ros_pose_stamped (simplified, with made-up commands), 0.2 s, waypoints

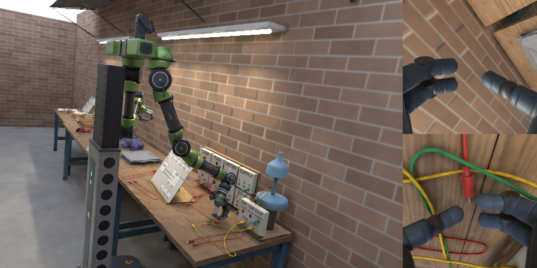R 441 -448 27, 5 -15 -99, 95 30 0, 13, tips 0 -15 127, 12 15 129, -12 15 129. L 359 504 420, 75 -1 -66, -48 69 -55, 24, tips 0 21 130, 12 -20 131, -12 -20 131. Base. Camera -576 -1691 808, 54 82 -19, 84 -52 13
right_pose: {position: {x: 0.4406, y: -0.4475, z: 0.0274}, orientation: {x: 0.588, y: 0.805, z: -0.046, w: 0.065}}
right_gripper: {position: 0.0130}
right_thumb: {thumb_x: 0.0000, thumb_y: -0.0148, thumb_z: 0.1271}
right_index: {index_x: 0.0115, index_y: 0.0153, index_z: 0.1291}
right_middle: {middle_x: -0.0115, middle_y: 0.0152, middle_z: 0.1292}
left_pose: {position: {x: 0.3594, y: 0.5040, z: 0.4197}, orientation: {x: -0.359, y: 0.837, z: -0.166, w: 0.377}}
left_gripper: {position: 0.0238}
left_thumb: {thumb_x: 0.0000, thumb_y: 0.0209, thumb_z: 0.1295}
left_index: {index_x: 0.0115, index_y: -0.0204, index_z: 0.1306}
left_middle: {middle_x: -0.0115, middle_y: -0.0196, middle_z: 0.1310}
base: {forward: 0.0000, left: 0.0000, turn_left: 0.000}

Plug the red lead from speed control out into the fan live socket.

right_pose: {position: {x: 0.4395, y: -0.4455, z: 0.0129}, orientation: {x: 0.592, y: 0.801, z: -0.050, w: 0.072}}
right_gripper: {position: 0.0151}
right_thumb: {thumb_x: 0.0000, thumb_y: -0.0178, thumb_z: 0.1291}
right_index: {index_x: 0.0115, index_y: 0.0163, index_z: 0.1301}
right_middle: {middle_x: -0.0115, middle_y: 0.0172, middle_z: 0.1303}
left_pose: {position: {x: 0.3597, y: 0.5038, z: 0.4197}, orientation: {x: -0.359, y: 0.837, z: -0.166, w: 0.378}}
left_gripper: {position: 0.0239}
left_thumb: {thumb_x: 0.0000, thumb_y: 0.0208, thumb_z: 0.1296}
left_index: {index_x: 0.0115, index_y: -0.0209, index_z: 0.1307}
left_middle: {middle_x: -0.0115, middle_y: -0.0195, middle_z: 0.1310}
base: {forward: -0.0001, left: -0.0002, turn_left: 0.000}
